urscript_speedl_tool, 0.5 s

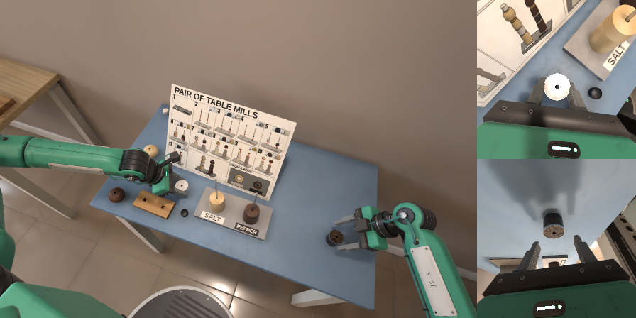R 345 735 206, -50 86 4, -8 0 -100, 66. L -165 776 376, 49 87 9, 19 -1 -98, 42. Base. Camera 806, 4 84 54, 100 -4 0

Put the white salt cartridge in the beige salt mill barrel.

speedl(in_tool([0.000, 0.000, 0.000, 0.00, 0.00, 0.00]), a=5) # right
rq_move(101) # right
speedl(in_tool([0.122, 0.039, -0.118, -0.17, 0.00, 0.29]), a=5) # left
rq_move(191) # left
set_base([0.000, 0.000, 0.000])
